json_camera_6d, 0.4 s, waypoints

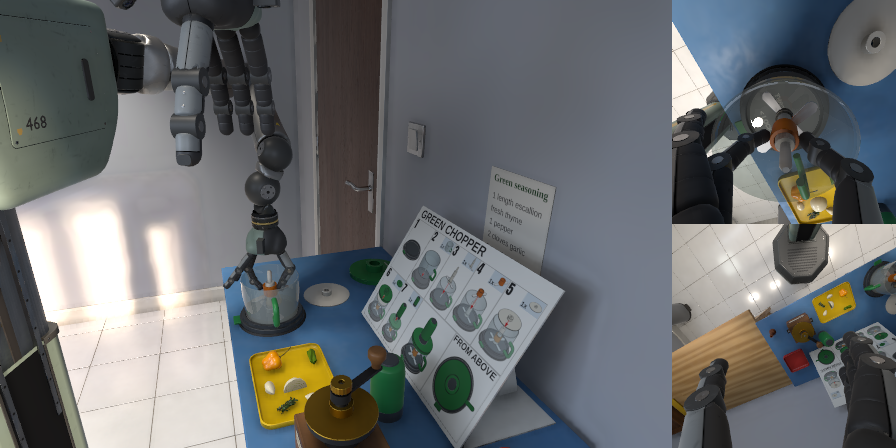R -104 -86 389, 0 94 35, 10 -35 93, 126, tips 0 -75 145, 23 74 147, 0 74 147, -23 74 147. L -157 141 1007, 1 94 34, 99 3 -11, 32, tips 0 26 145, 23 -89 139, 0 -23 147, -23 -95 135. Base. Camera 1436, -1 -94 -35
{"right": {"position": [-0.104, -0.086, 0.389], "rotation": [-0.995, -0.033, 0.094, 0.100, -0.350, 0.931], "gripper": 0.126, "thumb": [0.000, -0.075, 0.145], "index": [0.023, 0.074, 0.147], "middle": [0.000, 0.074, 0.147], "ring": [-0.023, 0.074, 0.147]}, "left": {"position": [-0.157, 0.141, 1.007], "rotation": [0.118, -0.342, 0.932, 0.993, 0.030, -0.115], "gripper": 0.032, "thumb": [0.000, 0.026, 0.145], "index": [0.023, -0.089, 0.139], "middle": [0.000, -0.023, 0.147], "ring": [-0.023, -0.095, 0.135]}, "base": [0.000, 0.000, 0.000]}

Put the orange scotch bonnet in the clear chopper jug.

{"right": {"position": [-0.104, -0.086, 0.389], "rotation": [-0.995, -0.032, 0.094, 0.100, -0.351, 0.931], "gripper": 0.126, "thumb": [0.000, -0.075, 0.145], "index": [0.023, 0.074, 0.147], "middle": [0.000, 0.074, 0.147], "ring": [-0.023, 0.074, 0.147]}, "left": {"position": [-0.154, 0.106, 0.965], "rotation": [0.223, -0.342, 0.913, 0.975, 0.068, -0.213], "gripper": 0.051, "thumb": [0.000, 0.035, 0.145], "index": [0.023, -0.099, 0.132], "middle": [0.000, -0.034, 0.147], "ring": [-0.023, -0.100, 0.130]}, "base": [0.000, 0.000, 0.000]}
